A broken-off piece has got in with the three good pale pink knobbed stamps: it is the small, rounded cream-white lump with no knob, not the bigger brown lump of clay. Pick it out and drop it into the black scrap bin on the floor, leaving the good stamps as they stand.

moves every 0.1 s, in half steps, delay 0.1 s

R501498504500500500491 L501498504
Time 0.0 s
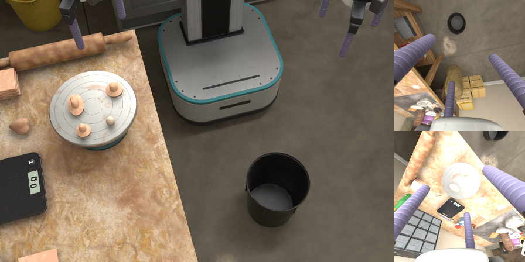C562 R437714431500600500597500526116e485638517 L575720429500600500597500526116e583648528

R503508493496498501500
R504524479492498502475
R505542464488496502500
R507556454484494503478
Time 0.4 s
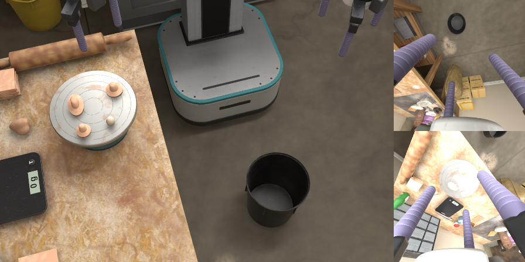C562 R437719427499600495596502528091e486639515 L575720429500600500597500526116e583649527

R507566447480494504500e516522470
R507574443477492505479e517526466
R508576443477492505500e511526465 L503498504
R508578443477492505495e507524464
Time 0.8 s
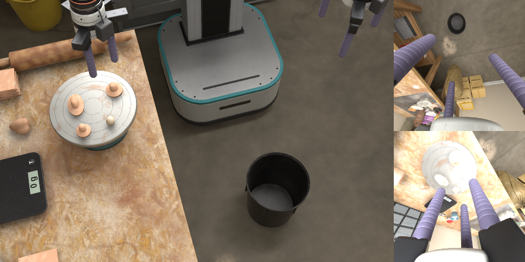C562 R439736414497598480594510532054e488644509 L575720429500600500597500526116e583649527

R505572448477492505500e501522465
R504564458480494504500e498520470
R504548469486496503500
R504534479
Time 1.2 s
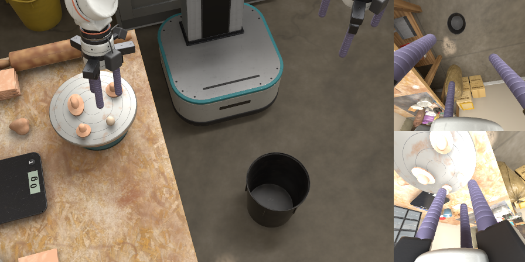C562 R440750404495595468592516535051e488647504 L576720429500600500597500526116e583648528

R504520489
hold
L501498504
hold
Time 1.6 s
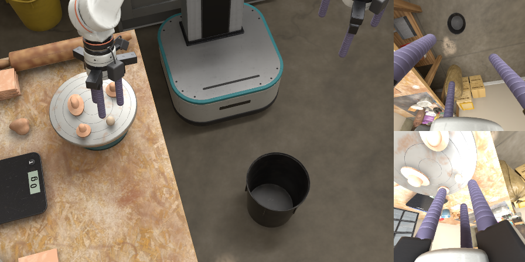C562 R440754402495594467592517535051e487649500 L576720429500600500597500526116e583648528

hold
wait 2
R503496504
hold
hold
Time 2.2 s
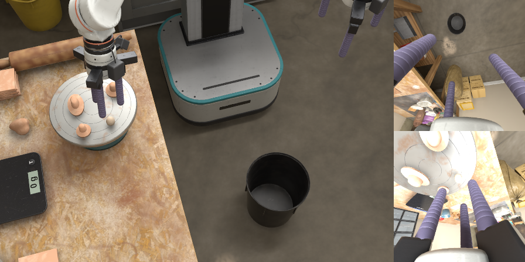C562 R440753402495594466592517535051e487649501 L575720429500600500597500526116e583648528

R501498504500500500496
R500512498
R500530492498500500490
R499544486
R499548486
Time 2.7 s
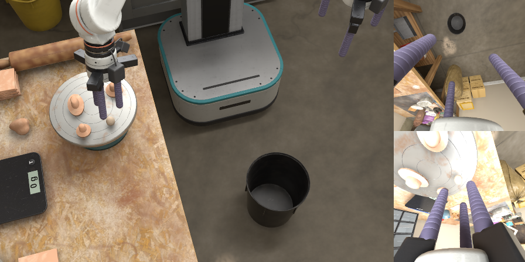C562 R440757401495594466592517535041e486650499 L575720429500600500597500526116e583648528

R499538488e498528470
R500524492
R502512498
R502504500
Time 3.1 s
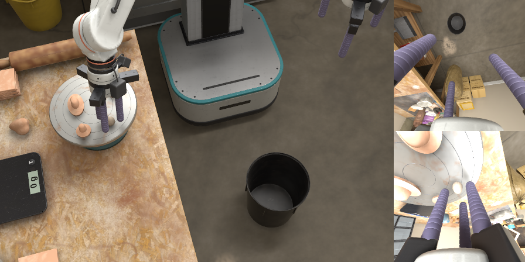C562 R440766398495594466592517535041e485655493 L575720429500600500597500526116e583648528

R500500502
hold
hold
R502498502500500500477
hold
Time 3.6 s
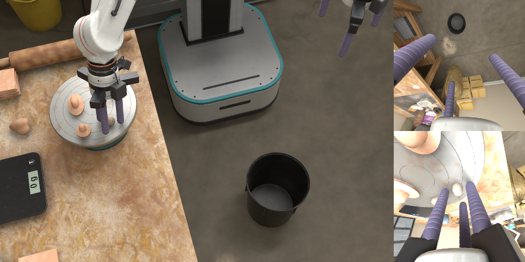C562 R440767397495594466592517535041e484655493 L575720429500600500597500526116e583648528

R501498504
hold
hold
hold
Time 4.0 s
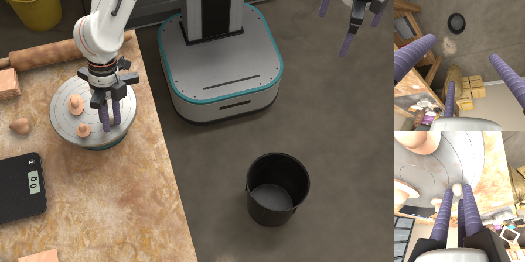C562 R440767397495594466592517535025e484655493 L575720429500600500597500526116e583648528

R500494502500500500492
R501482506
R502468510
R504448518
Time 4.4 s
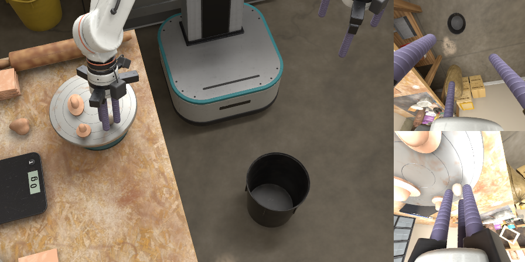C562 R440764398495594466592517535025e485654495 L575720429500600500597500526116e583648528

R505436523
R505440525
R503458526e517490521
R501478516e512498508
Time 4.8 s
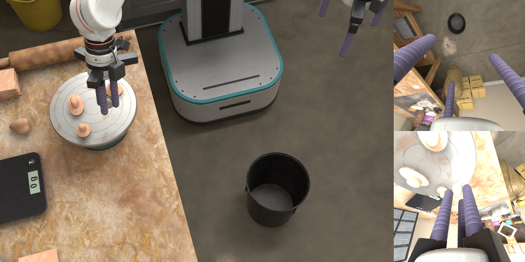C562 R440752403495594466592517535025e487648502 L575720429500600500597500526116e583648528

hold
hold
hold
R526498505500498500500
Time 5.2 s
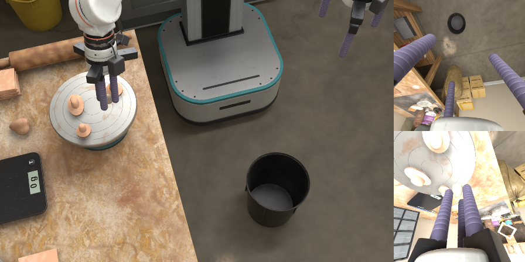C562 R440752403495594466592517535025e488648502 L575720429500600500597500526116e583648527

R551498510500494500500
R574502513500490502500
R589506514502488500500e518494519
R599514516502486500500e502488520
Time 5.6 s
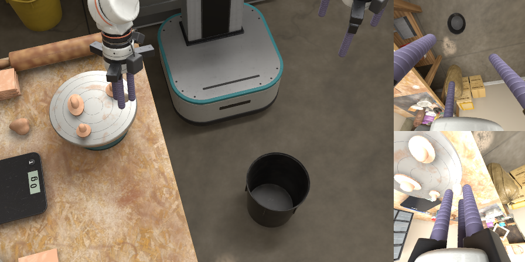C562 R456753405497594466590517541025e493647507 L576720429500600500597500526116e583648528

R602522517502484500500e499490516
R601526516502484500500e504496507
R603532515502484500500e502500500
R601540516502482500500e500506492
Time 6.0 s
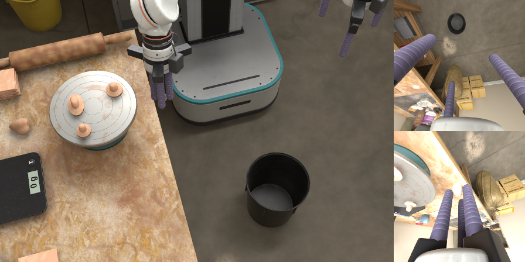C562 R475758408500595468585517550025e494645510 L575720429500600500597500526116e583648528

R597546516502484500500e505512487
R593550515502484500500e508518478
R591554516502484500500e511522473
R589560514502484500500e518530470
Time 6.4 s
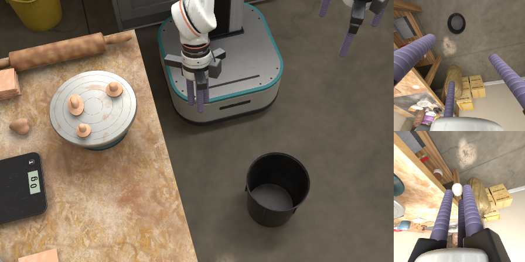C562 R497769411503595469577517561025e495647509 L576720429500600500597500526116e583649528

R586564513502484500500e515534464
R582568513502484500500
R579570514502484500500
R576574513500484500500e520548459
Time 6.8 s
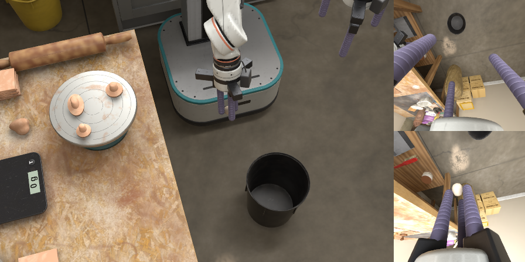C562 R518786414507596473568515571025e502656501 L576720429500600500597500526116e582648528

R574576513500484500500e518554457
R570578512502484498500e527560462
R568580512502484498500e529566465
R566582511500484500500e522570461
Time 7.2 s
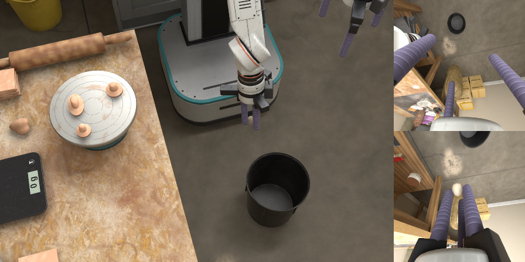C562 R534805416510596475559514579025e507668494 L576720429500600500597500526116e582648528

R563584509500484500500
R561586510502484500500
R558588512502484500500e520586467
R555588511500484500500e516588470
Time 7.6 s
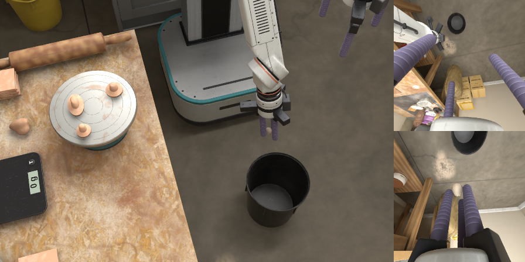C562 R547822418512597478550513586025e511680488 L576720429500600500597500526116e582648528

R555588509500484500500e512594471
R553590509500484500500e509600474
R549592508500484500500e506606478
R549592508500490498500e505612485
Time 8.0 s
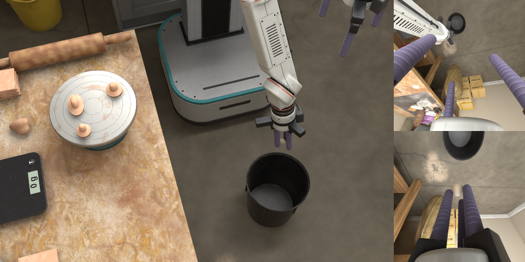C562 R561845420515597481538512592025e515706481 L576720429500600500597500526116e582648528

R547592509500494498500e503616493 Le502510491
R540586508e500614500
R536576505e500610508
R529564504e501602516
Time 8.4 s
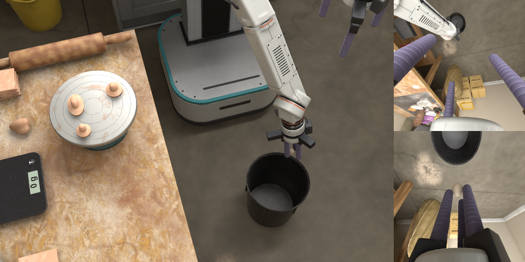C562 R569863421516597482535511593025e515724481 L576720429500600500597500526116e583648528

R523554503e500592520
R515538503e498574519
R509524502e497556515
R504508499e496534509
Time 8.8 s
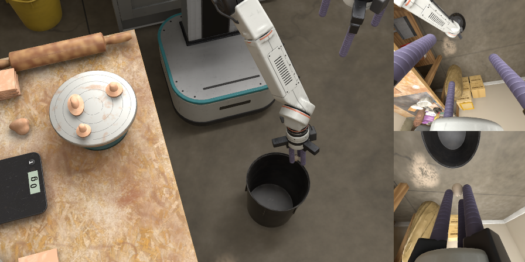C562 R575875421516597482535512593025e516744485 L576720429500600500597500526116e583648528

hold
hold
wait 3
R496496503
R495496503
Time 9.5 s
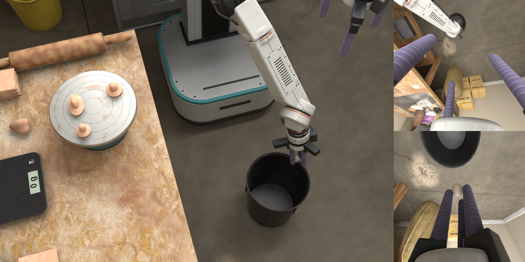C562 R575875421516597481535512593025e516745485 L576720429500600500597500526116e583648528

hold
hold
hold
R498498502 L498500502
R498504502e498520502 L498506502e500516492
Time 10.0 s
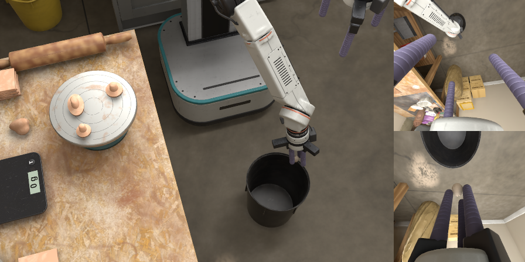C562 R574875421516597481535512593025e516745485 L576720429500600500597500526116e583648528

R498512502e498526502 L498512502e500524492
R498520502e498534502 L498520502e500530492
R498524502e498538502 L498526502e500536492
R499532504e496546501 L498532502e500542492
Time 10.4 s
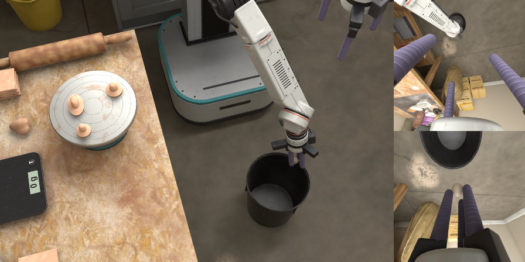C562 R574880421516597481535512593025e516750485 L576725429500600500597500526116e582653528

R500538502e496554503 L498538502e502546491
R498544500e495564505 L498546502e502548491
R498544502e495562505 L498546502e500548492
R498538502e496552503 L498540502e500546492
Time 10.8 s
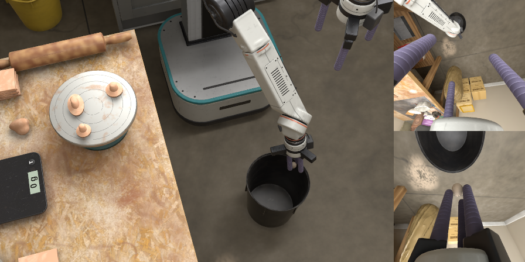C562 R574890421516597482535512593025e515761486 L576735429500600500597500526116e583662527

R498532502e498548502 L498536502e500546492
R498534502e498548502 L499536504e502544491
R498536502e496552503 L498536502e502546491
R498534502e496548503 L498534502e500546492
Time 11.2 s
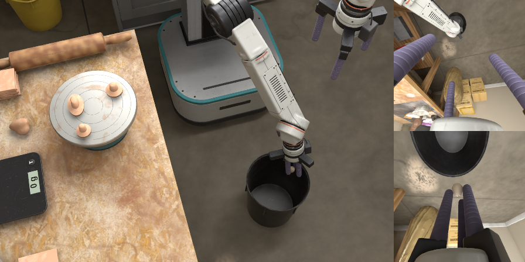C562 R574899421516597481535512593025e515769486 L576744429500600500597500526116e583670527

R498532500e498544500 L498534502e500546492
R498534502e498548502 L498536502e500548492
R498534502e498548502 L498536502e500546492
R498534502e498548502 L498536502e500544492
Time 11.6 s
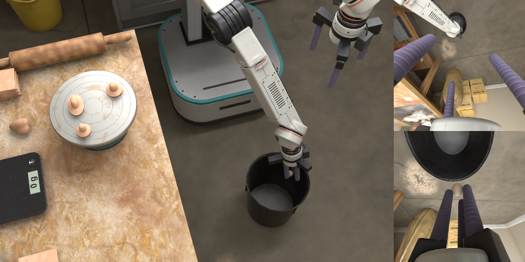C562 R574907421516597481535512593025e515778486 L576752429500600500597500526116e582679527

R498534502e496548503 L498536502e503544493
R498534502e496548503 L498536502e502544491
R498534502e496548503 L498534502e500544492
R498532502e498544500 L498532502e501544494
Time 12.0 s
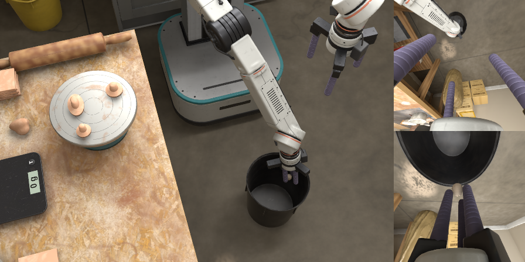C562 R574916421516597481535512593025e515786486 L576761429500600500597500526116e583687527

R498534502e496550503 L498536502e501546494
R500532500e498546502 L498534502e500544492
R498532500e498544500 L498534502e500546492
R498536502e496550501 L498538502e503546493
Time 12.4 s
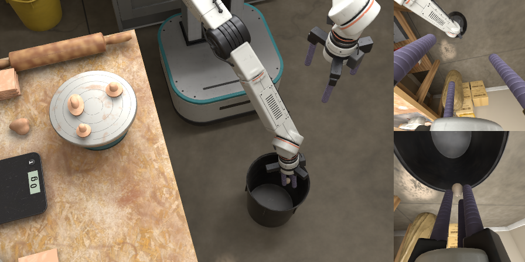C562 R574924421516597481535512593025e515794486 L576769429500600500597500526116e582696527

R498538502e496552503 L498538502e502546491
R498534502e498546502 L498536502e500546492
R498532502e498544500 L498534502e501546494
R498534502e498548502 L498536502e501546494
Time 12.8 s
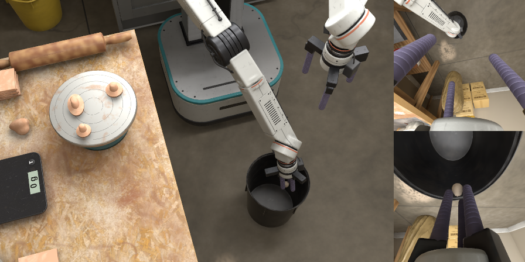C562 R574933421516597481535512593025e515803486 L576778429500600500597500526116e583704527

R498538500e496552503 L498538502e500546492
R500538502e496552503 L498538502e500546492
R498536502e498548502 L498538502e500546492
R498534500e498546502 L500536502e501546494
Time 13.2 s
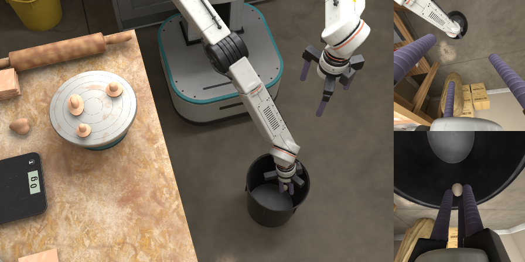C562 R574942421516597481535512593025e515812486 L576787429500600500597500526116e583713527

R498534500e498548502 L500536502e501546494
R498536502e498548502 L498536500e501546494
R500536502e498550502 L498538500e500546492
R500536502e498548502 L498536502e501546494
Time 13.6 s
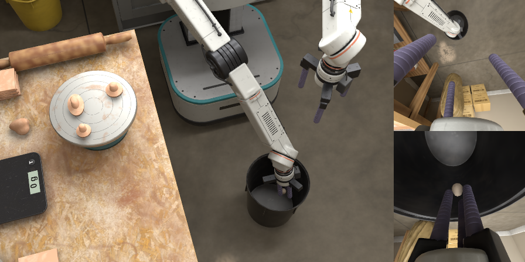C562 R574949421516597481535512593025e515818486 L576794429500600500597500526116e583720527

R498536502e498546500 L498536502e503546493
R498532502e498542498 L498534502e503546493
R498526500e500534498 L498528502e501544494
R498520500e500528498 L498520502e501540494
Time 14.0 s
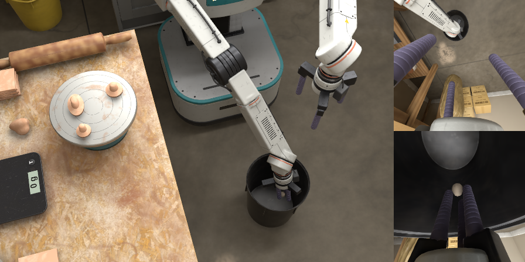C562 R574957421516597481535512593025e515827486 L576803429500600500597500526116e583729527

R500512502e498524500 L498514502e501528494
R498506502e498518500 Le501516494
Re498512502 L500502502
hold
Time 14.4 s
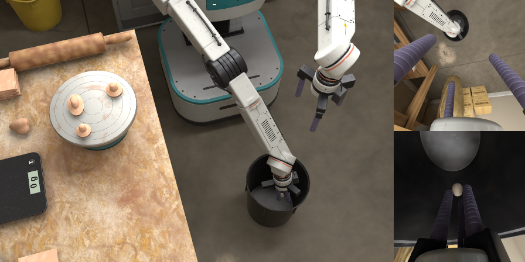C562 R574960421516597481535512593025e516830485 L576805429500600500597500526116e583734528

R500498502
hold
hold
R498498502500500500524
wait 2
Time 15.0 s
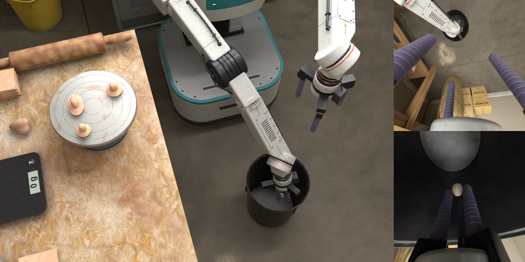C562 R574960421516597481535512593025e516830485 L576805429500600500597500526116e583734527

hold
hold
hold
R500486500
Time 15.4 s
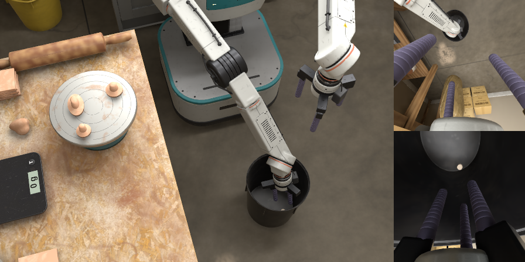C562 R574960421516597481535512593049e516830485 L576805429500600500597500526116e583734527

R498464500
R496436503500500502500e495434477
R494414509505500505500e484414473
R489400515508500507540e480408472
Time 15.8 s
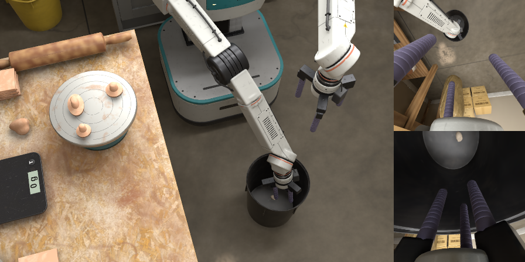C562 R574951422515597482535512593049e515815481 L576805429500600500597500526116e583734527

R486398519510500508540e479410480 Le501506494
R481400524512500510540
R476402532512500510540
R476412532512500510540
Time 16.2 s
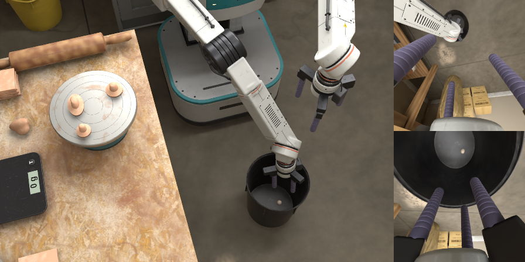C562 R570929427509599489535508593088e512792479 L576805429500600500597500526116e583734527

R478428529510498508500
R484454522507498505500 L498498500
R492480510
R497496505
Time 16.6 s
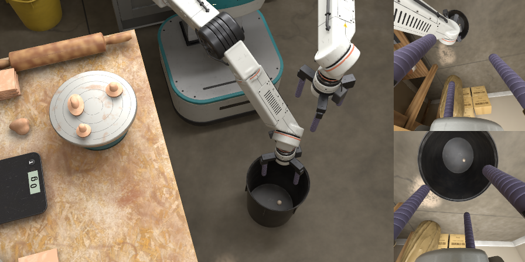C562 R567916432505600494533504594116e509782480 L576805429500600500597500526116e583734527

hold
hold
hold
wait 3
R500498498
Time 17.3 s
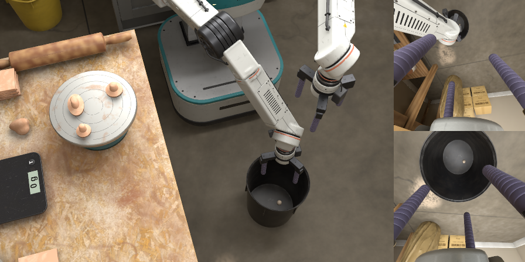C562 R566916432505600494534504594116e509782480 L576805429500600500597500526116e583734527

hold
R500500500
hold
hold
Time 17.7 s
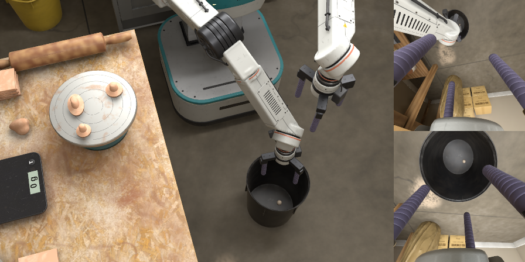C562 R567916432505600495534504594116e509783480 L576805429500600500597500526116e583734527

hold
hold
hold
hold
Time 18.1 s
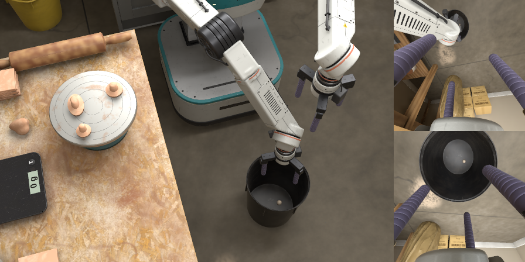C562 R567916432505600494534504594116e509783480 L576805429500600500597500526116e583734527

hold
hold
hold
hold
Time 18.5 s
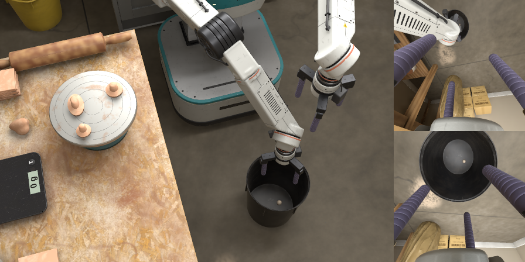C562 R567916432505600494534504594116e509783480 L576805429500600500597500526116e583734527

done
